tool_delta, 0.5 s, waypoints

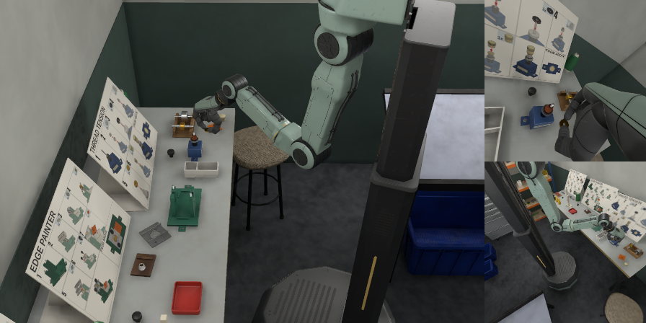R -135 1217 1563, 0 100 -1, -75 0 66, 6, tips 22 37 129, 24 71 131, 8 54 77, -13 51 70. Base. Camera 1313, 0 66 75, 100 1 0

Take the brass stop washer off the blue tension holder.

R481490586500499517494t500504499i500497498m500500500r500499501 B500500500
